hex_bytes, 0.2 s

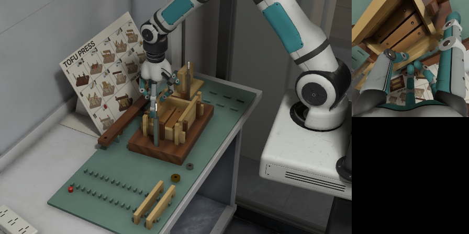R -60 1051 1473, 1 100 0, -91 1 41, 18, tips 0 -19 145, 100 -32 140, 10 13 146, -9 13 145, -100 -32 140. Base. Camera 1960, 0 61 79, 100 0 0

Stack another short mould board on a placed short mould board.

8087F65DE800800800E0C80080C80D8607E27AE80C80B80D7F480D8067A27E27AE800800800
